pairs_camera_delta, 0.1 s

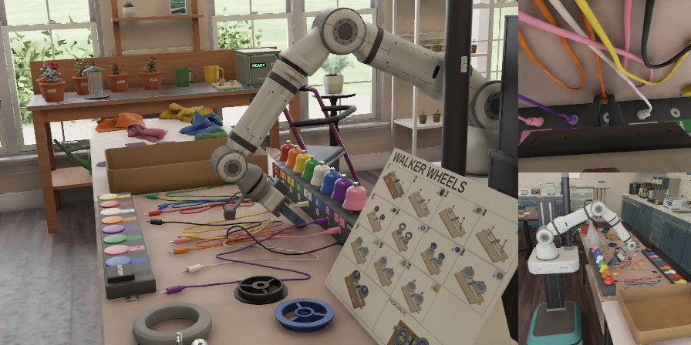R 91 114 1456, 71 60 38, -31 -23 92, 11. Base. Camera 1302, -4 -97 -26

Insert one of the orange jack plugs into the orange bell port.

position x=-1 y=-6 z=-2 rotation rx=-0.1 ry=+0.0 rz=+0.1 grip=-11 | base forward=+0 left=+0 turn_left=+0.0
